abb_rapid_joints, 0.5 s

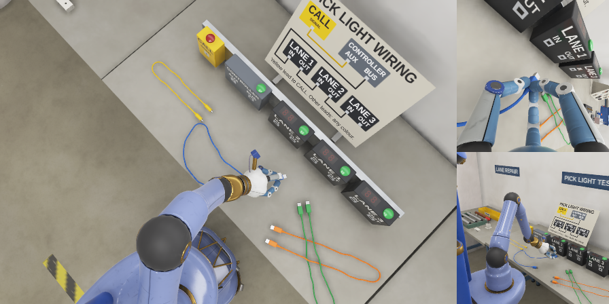R joints -34 39 -12 124 68 -34 41, 567 57 84, 67 -37 -65, -12 -91 39, 5, tips 0 -14 145, 2 2 140, -13 9 145. Torso joints 593. Base. Camera 390 88 1143, 11 13 -98, 72 -69 -1
MoveAbsJ [-34.0,39.0,-11.9,123.7,68.3,-34.1,41.1], vmax, fine, tool0;
g_MoveTo 5.5;
Set_thumb [0.0,-13.7,144.8];
Set_index [2.5,1.6,139.8];
Set_middle [-12.7,9.0,145.3];
Set_torso [592.8];
Set_base [0.0,0.0,0.0];

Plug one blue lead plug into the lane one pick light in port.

MoveAbsJ [-11.9,40.3,-4.9,124.7,17.1,-34.5,57.8], vmax, fine, tool0;
g_MoveTo 0.0;
Set_thumb [-1.0,1.3,136.8];
Set_index [0.3,-0.5,138.6];
Set_middle [2.3,-8.9,133.3];
Set_base [0.3,-0.2,0.0];
